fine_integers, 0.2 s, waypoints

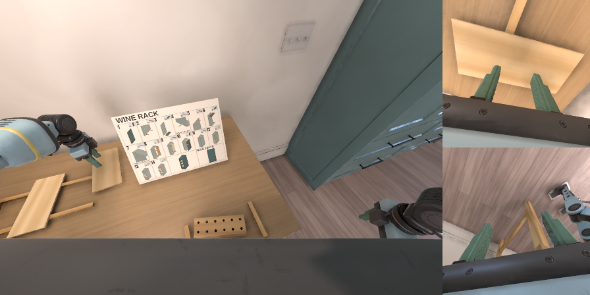R 252 -455 93, 0 0 -100, -90 43 0, 80. L 536 555 74, 0 0 -100, 86 51 0, 50. Base. Head 0 50. Camera 155 0 615, 64 0 -77, 0 -100 0
25181,-45547,9285,-16746,26574,20,7973,53579,55451,7424,15615,27242,7,4972,0,0,0,9,8726

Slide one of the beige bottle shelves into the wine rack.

25178,-45547,9260,-16749,26576,25,7973,53559,55450,7419,15737,27227,97,4972,-6,13,0,12,8727
